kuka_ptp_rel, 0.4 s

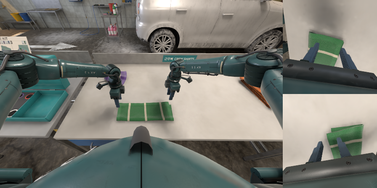R joints 92 25 -120 68 -72 69 -56, 535 -188 902, -12 0 -99, -99 -5 12, 41. L joints 91 26 -116 81 -79 69 -38, 487 141 901, -13 0 -99, 99 0 -13, 60. Torso joints 466. Base. Head 0 48. Camera 108 0 1392, 67 0 -74, 0 -100 0

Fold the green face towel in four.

R: PTP_REL {A1 0.96, A2 2.37, A3 -0.19, A4 7.01, A5 -4.35, A6 -2.53, A7 -8.10}
R: GRIP(43.6)
L: PTP_REL {A1 2.39, A2 5.27, A3 -0.23, A4 3.56, A5 -1.64, A6 -0.18, A7 -1.39}
L: GRIP(57.1)
